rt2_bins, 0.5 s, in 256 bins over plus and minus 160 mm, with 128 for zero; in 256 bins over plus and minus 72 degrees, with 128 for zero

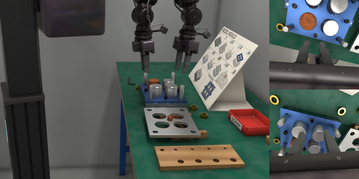R 498 11 141, -11 0 -99, -2 -100 1, 42. L 367 69 137, 11 -2 -99, -17 -98 0, 22. Base. Camera -191 -940 488, 42 83 -36, 90 -44 4

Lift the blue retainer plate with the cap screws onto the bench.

0 111 92 122 126 120 56 66 147 165 124 130 135 65 72 128 128 128
